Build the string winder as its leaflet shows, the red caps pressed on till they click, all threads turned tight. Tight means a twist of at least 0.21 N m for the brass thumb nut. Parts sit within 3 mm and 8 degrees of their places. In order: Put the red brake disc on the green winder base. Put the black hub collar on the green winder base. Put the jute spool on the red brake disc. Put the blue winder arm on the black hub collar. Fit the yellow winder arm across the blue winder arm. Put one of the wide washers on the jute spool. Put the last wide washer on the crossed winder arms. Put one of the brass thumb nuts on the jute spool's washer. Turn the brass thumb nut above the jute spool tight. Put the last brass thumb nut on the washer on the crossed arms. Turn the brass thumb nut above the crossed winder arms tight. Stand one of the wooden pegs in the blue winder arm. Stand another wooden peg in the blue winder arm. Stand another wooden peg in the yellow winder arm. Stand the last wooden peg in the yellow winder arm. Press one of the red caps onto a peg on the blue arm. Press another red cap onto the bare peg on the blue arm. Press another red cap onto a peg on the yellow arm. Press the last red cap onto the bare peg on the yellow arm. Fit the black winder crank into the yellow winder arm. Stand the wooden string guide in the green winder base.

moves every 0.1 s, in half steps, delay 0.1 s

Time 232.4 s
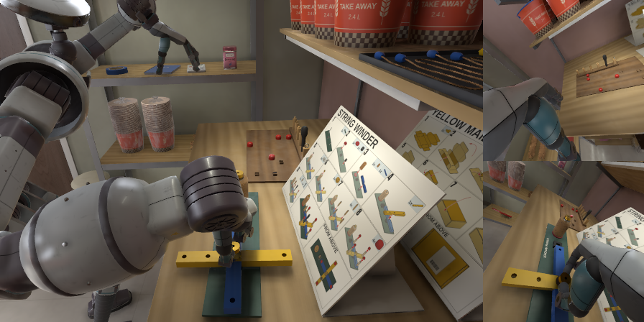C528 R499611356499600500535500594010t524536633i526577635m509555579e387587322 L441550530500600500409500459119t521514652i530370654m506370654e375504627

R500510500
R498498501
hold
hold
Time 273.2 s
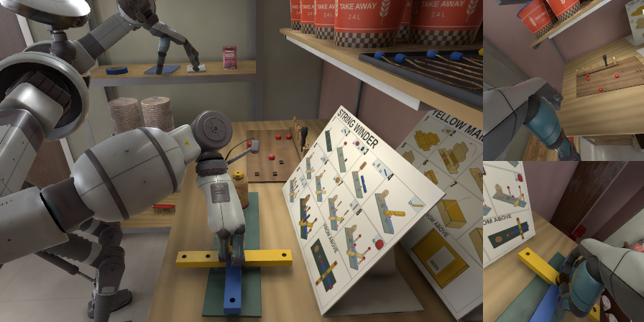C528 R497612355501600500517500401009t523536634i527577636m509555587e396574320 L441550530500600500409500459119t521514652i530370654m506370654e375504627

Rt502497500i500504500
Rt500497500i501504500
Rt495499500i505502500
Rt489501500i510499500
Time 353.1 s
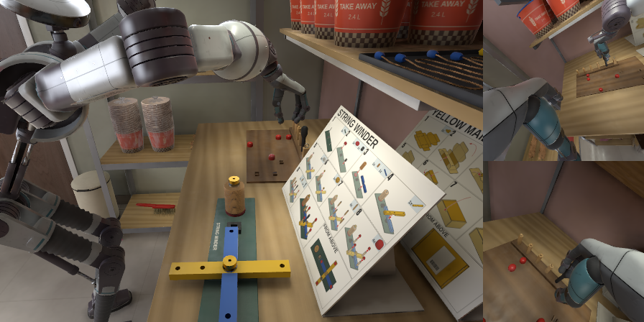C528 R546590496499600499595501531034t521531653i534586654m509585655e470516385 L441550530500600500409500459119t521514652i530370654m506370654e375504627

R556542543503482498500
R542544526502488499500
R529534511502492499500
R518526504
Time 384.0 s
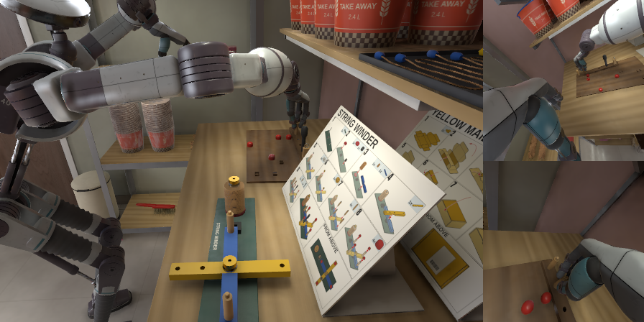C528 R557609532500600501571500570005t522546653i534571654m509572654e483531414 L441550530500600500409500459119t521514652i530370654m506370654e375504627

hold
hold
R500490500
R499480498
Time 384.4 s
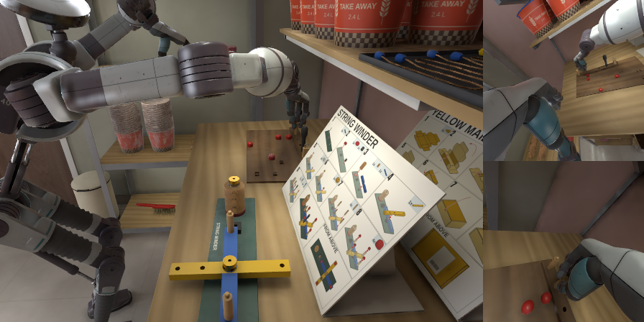C528 R557608531500600500571500570005t522546653i534571654m509571654e483531414 L441550530500600500409500459119t521514652i530370654m506370654e375504627

R495474494
R489472483
R478474461
R468476439e482494431
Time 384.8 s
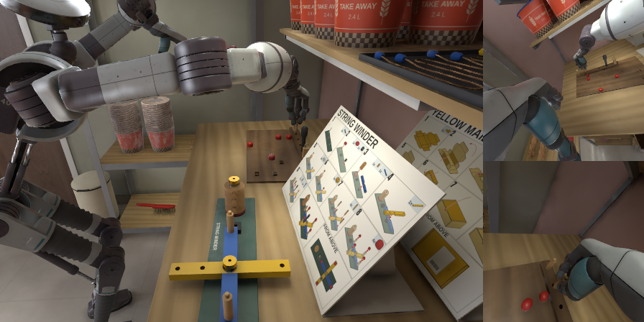C528 R554603528500600500571500570005t522545653i534571654m509571654e481528408 L441550530500600500409500459119t521514652i530370654m506370654e375504627

R461476414
R456478397t500509498
R456482387t500510497i499495498m500495498
R457488382500502503500
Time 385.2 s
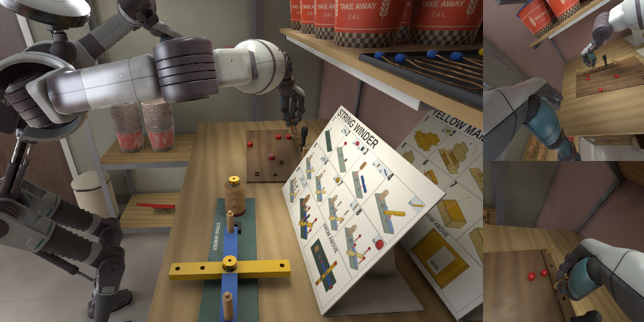C528 R546598507501600501571499570005t522546653i534571654m509571654e474527387 L441550530500600500409500459119t521514652i530370654m506370654e375504628

R462492378m500494498e444518387
R465492378e440526392
R469496378
R471496376
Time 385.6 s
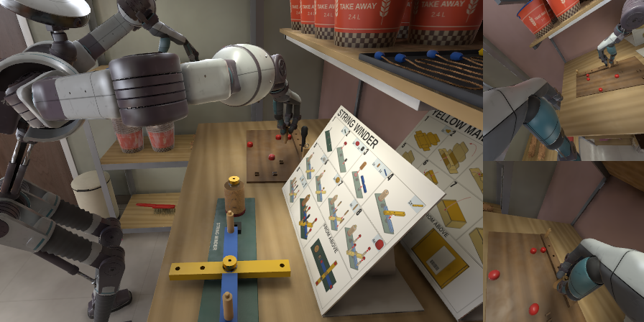C528 R539596481500600501572499569004t522546653i534570654m509571654e461531363 L441550530500600500409500459119t521514652i530370654m506370654e375504628

R472498375
R473500377498502501500
R477500374
R481498373
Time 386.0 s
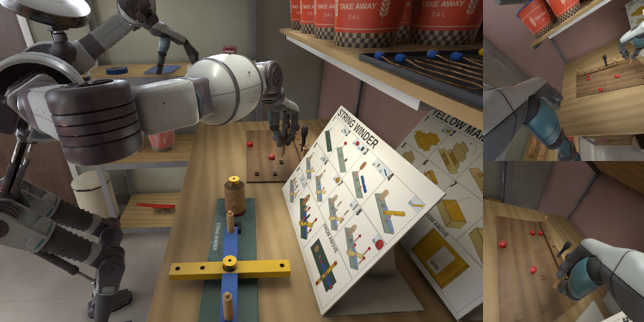C528 R533596455501600501573499569004t522546653i534570654m509571654e445538345 L441550530500600500409500459119t521514652i530370654m506370654e375504628

R481500373500502503500
R484498374
R485498373
R487498374
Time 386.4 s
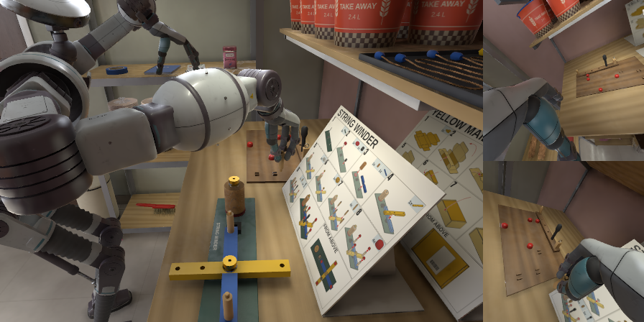C528 R530595428500600501573499568004t522546653i534570654m509571654e428549331 L441550530500600500409500459119t521514652i530370654m506370654e375504628

R487496374498502501500
R487494374e433540466
R488494373
R488496373
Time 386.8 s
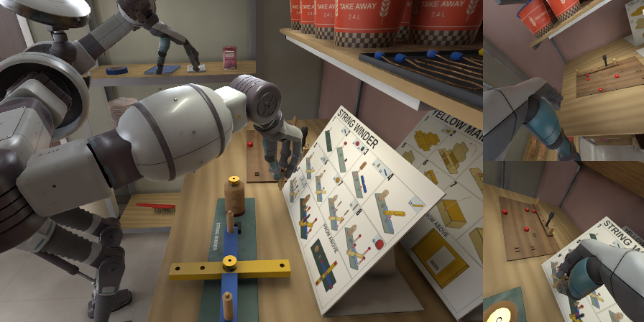C528 R527594401500600501574499567004t522546653i534570654m509571654e413558324 L441550530500600500409500459119t521514652i530370654m506370654e375504628

R487494374498498501500
R487496374
R488500376498498501500e459524489
R489502377498498501500e466516491
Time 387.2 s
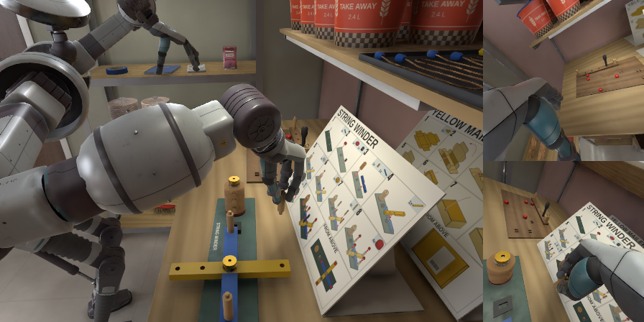C528 R524593375500600501573499568004t522546653i534570654m509571654e402565321 L441550530500600500409500459119t521514652i530370654m506370654e375504628

R490508389498498501500
R494512406498498501500
R497516427498498501500
R499516443498498501500
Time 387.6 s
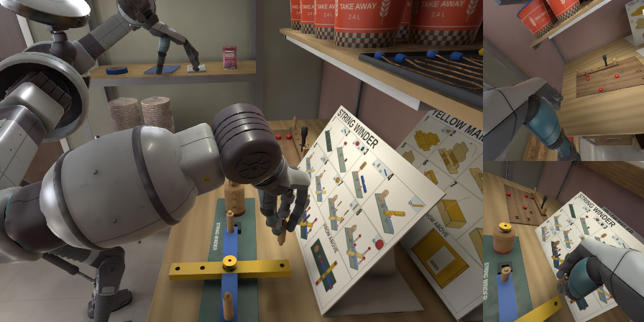C528 R523595354500600501572499570004t522546653i534570654m509571654e398568320 L441550530500600500409500459119t521514652i530370654m506370654e375504627

R501514462
R500510477
R500504490
hold
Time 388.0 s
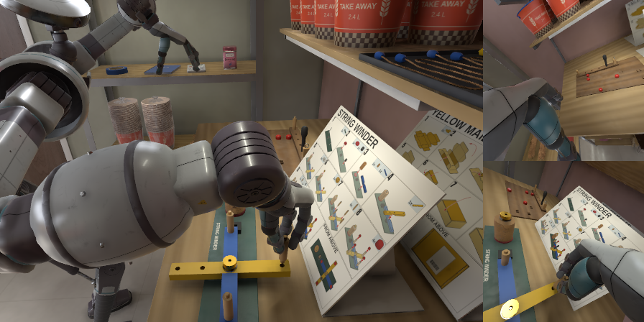C528 R523598348499600501572500570004t522546653i534570654m509571654e398569320 L441550530500600500409500459119t521514652i530370654m506370654e375504627

hold
hold
hold
R500502500
R500506500
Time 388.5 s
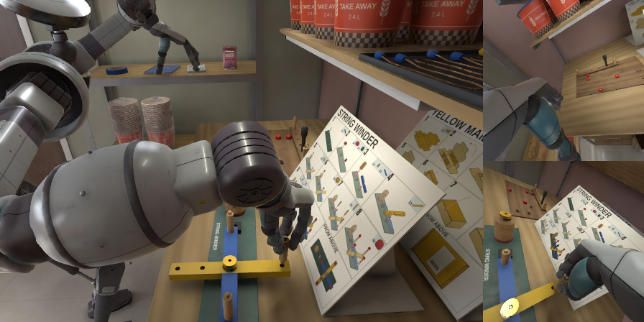C528 R523598348499600501572500570004t522546653i534570654m509571654e398569320 L441550530500600500409500459119t521514652i530370654m506370654e375504627

R500508500499498498500
R501508502
R501508502
R500508500
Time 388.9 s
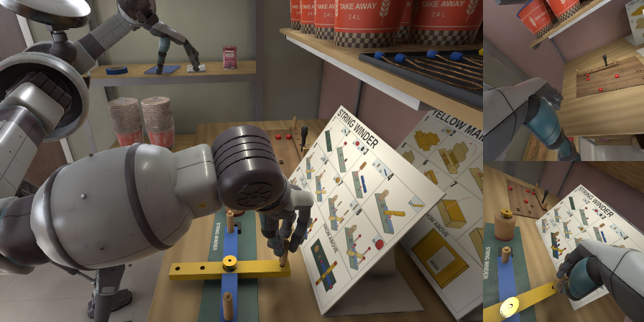C528 R523599349500600500571500571004t522546653i534570654m509571654e397569320 L441550530500600500409500459119t521514652i530370654m506370654e375504627

R500510500
R500510500
R500510500
R500508500t499510497i499496499m499493497e496494498
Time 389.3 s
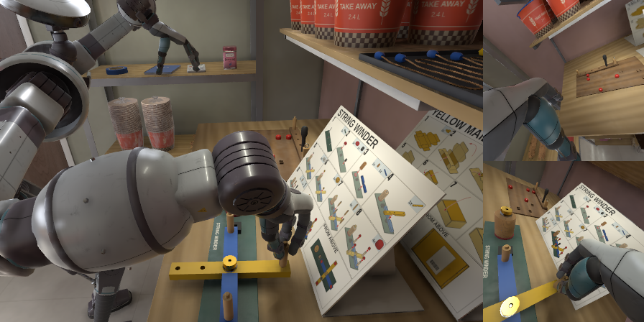C528 R523601348500600500571500571004t522546653i534570654m509571654e397570320 L441550530500600500409500459119t521514652i530370654m506370654e375504627

R498506501
hold
R500500500
hold
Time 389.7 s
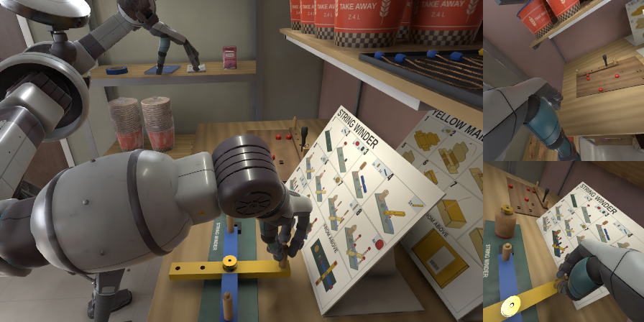C528 R523602349500600500571500571004t521546653i534571654m509571654e396569320 L441550530500600500409500459119t521514652i530370654m506370654e375504627

hold
Rt500505499i500498500m500497499
Rt501500500i500500501m500499500
Rt500499500i500501500m500501500
hold
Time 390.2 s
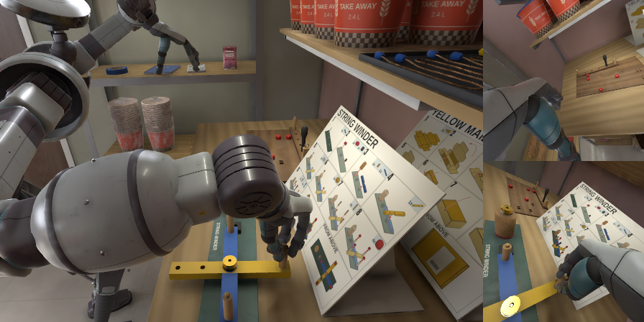C528 R523602349500600500571500571006t522544653i534571655m509571655e396569320 L441550530500600500409500459119t521514652i530370654m506370654e375504627

Rt499499499i500501499m500501499
Ri500502500m500502500
Rt500496500i500504500m500504500
Ri499504500m500505500
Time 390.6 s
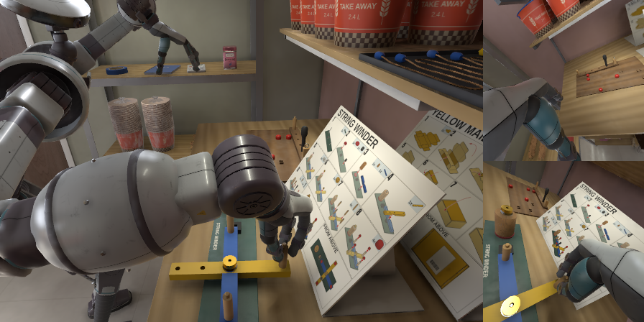C528 R523602349500600500571500571010t521543653i534574655m509574654e396569320 L441550530500600500409500459119t521514652i530370654m506370654e375504627

Rt500498500i500502500m500503500
Rt500499500m500501500
hold
R500498500
R500496500
R500490500
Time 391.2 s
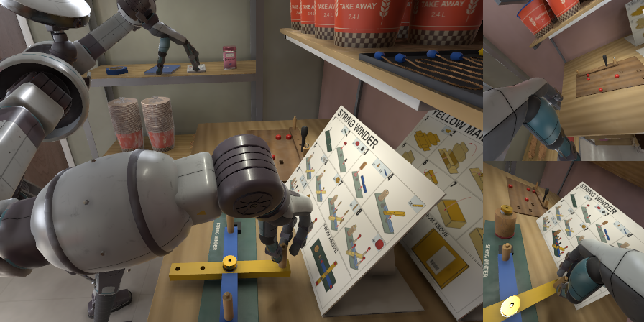C528 R523602349500600500571500571015t521540653i534576655m509576654e396569320 L441550530500600500409500459119t521514652i530370654m506370654e375504627

R500480500
R500468500
R500466500
R500474500
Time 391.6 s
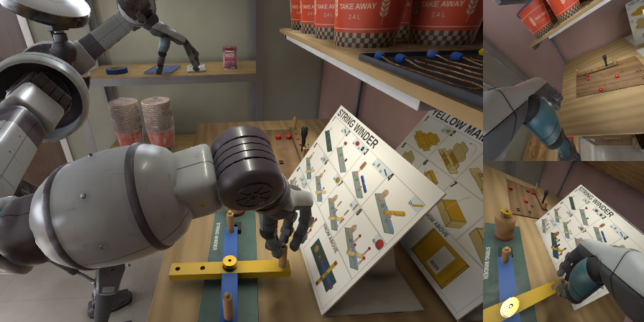C528 R523597349500600500571500571015t521540653i534576655m509576654e398568320 L441550530500600500409500459119t521514652i530370654m506370654e375504627

R500484500
hold
hold
hold
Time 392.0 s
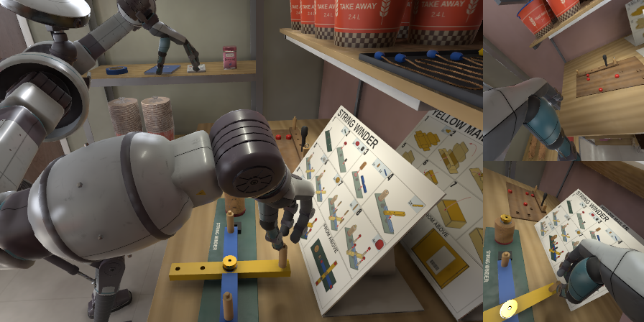C528 R523594349500600500571500571015t521540653i534576655m509576654e398568320 L441550530500600500409500459119t521514652i530370654m506370654e375504627

hold
Re495482496
hold
R499500498e492480496
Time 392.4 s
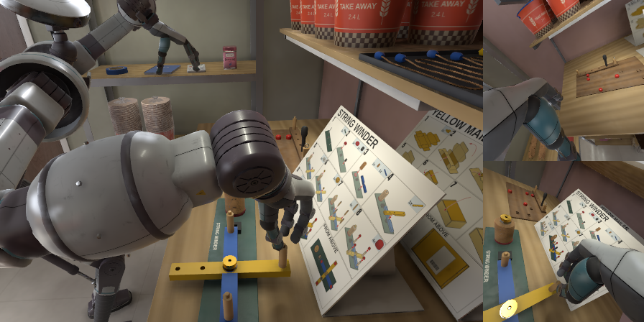C528 R523594349500600500571500571015t521540653i534576655m509576654e398566319 L441550530500600500409500459119t521514652i530370654m506370654e375504627

Re492480496
Re492478496
Re495478496
R500498500e495476496
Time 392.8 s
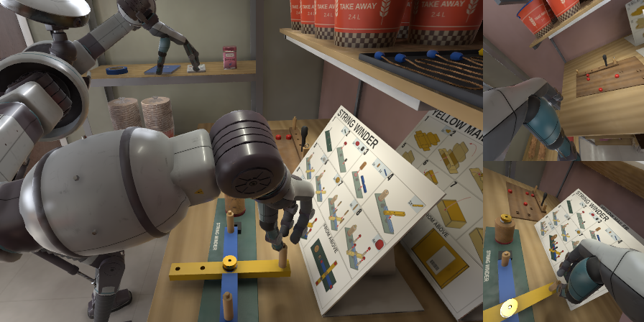C528 R523594348500600500571500571015t521540653i534576655m509576654e396561319 L441550530500600500409500459119t521514652i530370654m506370654e375504627

Re495476496
hold
Re495482496
Re498480497
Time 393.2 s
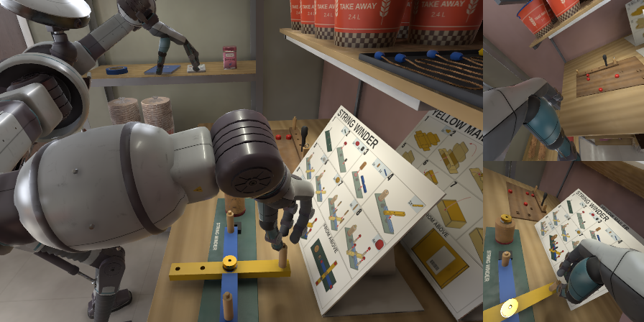C528 R523594349500600500571500571015t521540653i534576655m509576654e396557318 L441550530500600500409500459119t521514652i530370654m506370654e375504627

R500500500e496478498 Le500498500
Re497484500
hold
hold
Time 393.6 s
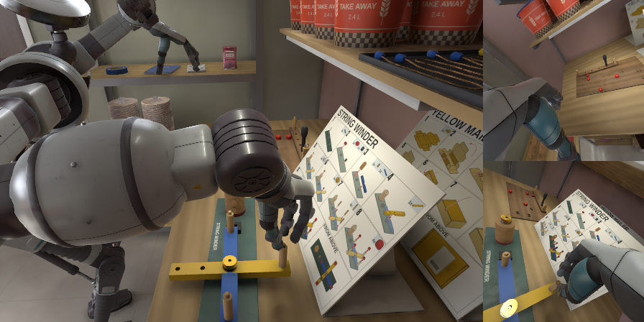C528 R523594349500600500571500571015t521540653i534576655m509576654e395554318 L441550530500600500409500459119t521514652i530370654m506370654e375504627

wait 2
Re494486499
Re497480500
R500498500e497478500
Re500482500
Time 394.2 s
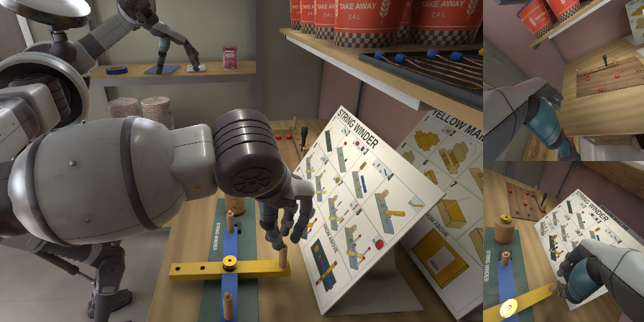C528 R523594349500600500571500571015t521540653i534576655m509576654e395551318 L441550530500600500409500459119t521514652i530370654m506370654e375504627

hold
R500500500499500498500
hold
hold
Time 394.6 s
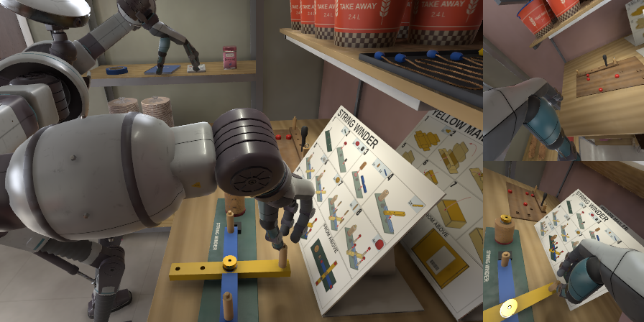C528 R523594349501600500571500571015t521540653i534576655m509576654e395550318 L441550530500600500409500459119t521514652i530370654m506370654e375504627

R496496508500502500500t500497500i500502500m500502500
R493490518502502499500t500495500i500504500m500504500e496510498
R492484539503502498500e493524498
R492480559503504498500e500528500
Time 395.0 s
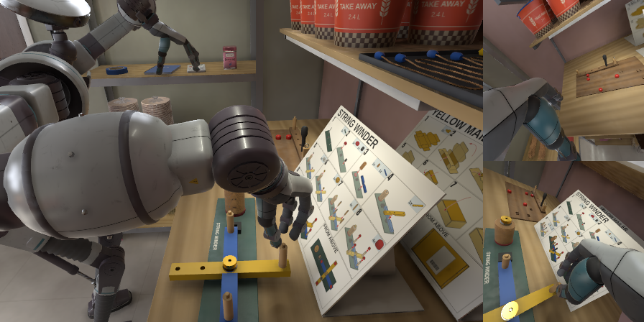C528 R522593351501600500572499570021t521537653i534578655m509579654e393552318 L441550530500600500409500459119t521514652i530370654m506370654e375504627

R499484587502504499500e511532504 Le500504500
R504488608502504499500e526532508 Le498500501
R514490623e539514511
R518498625502502499500e545500513
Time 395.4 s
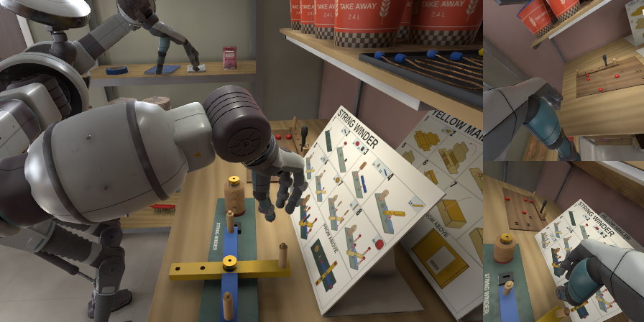C528 R522589371503600501574497568024t521536653i534580655m509580654e398557319 L441550530500600500409500459119t521514652i530370654m506370654e375504627

R521502625503500498500e548488513
R519504624e553484517
R519504624503498498500e559482521
R521504625503498498500
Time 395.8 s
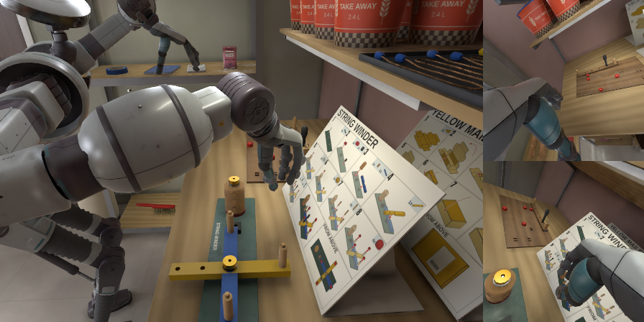C528 R526590398503600502574496568024t521536653i534580655m509580654e410554323 L441550530500600500409500459119t521514652i530370654m506370654e375504627

R521504625503498498500
R521504625503498498500
R521504625503496498500
R519504624503494498500
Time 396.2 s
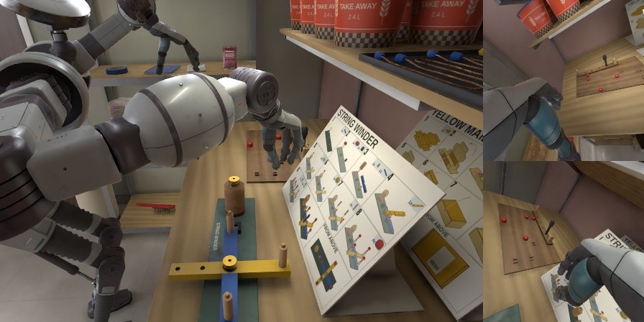C528 R530591424504600504573494569024t521536653i534580655m509580654e426550330 L441550530500600500409500459119t521514652i530370654m506370654e375504627

R521506623503494498500
R521504623503494498500e577486552
R522504624503494498500e577488557
R522504624503494498500e578480566
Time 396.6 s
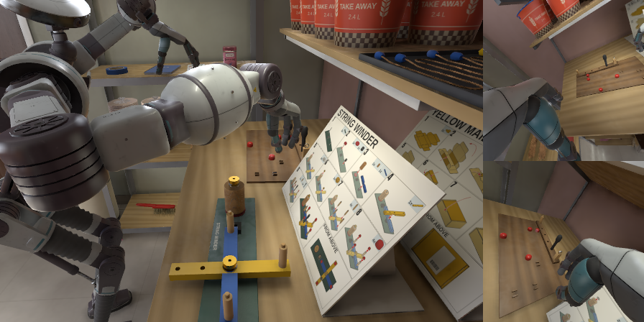C528 R534592451505600506569492572024t521536653i534580655m509580654e443546342 L441550530500600500409500459119t521514652i530370654m506370654e375505627

R522502624504494495500e574472570
R524504623502494496500
R525506622503492498500
R527504623503492498500
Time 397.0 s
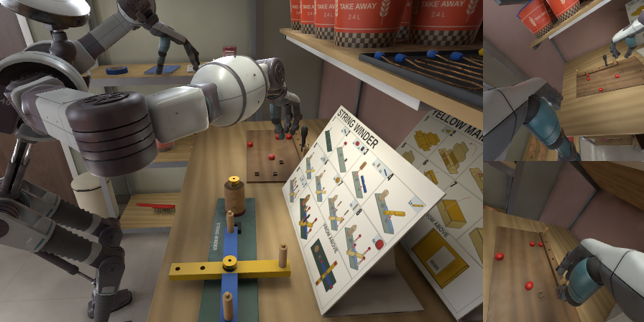C528 R539592478506600507566490575024t521536653i534580655m509580654e459541359 L441550530500600500409500459119t521514652i530370654m506370654e375504627

R527506621503492498500e565494588
R530504621503492498500
R531506620503490498500
R531508620502490496500
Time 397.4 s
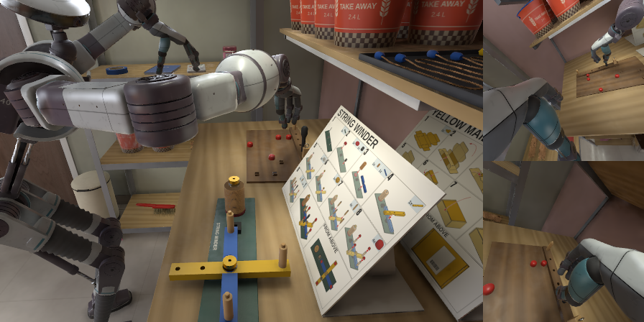C528 R545593504506599510561488578024t521536653i534580655m509580654e472539379 L441550530500600500409500459119t521514652i530370654m506370654e375504627

R533512618502490496500e545506599
R534514613505492496500e541514600
R532518601503492498500e533518593
R531512587505492496500
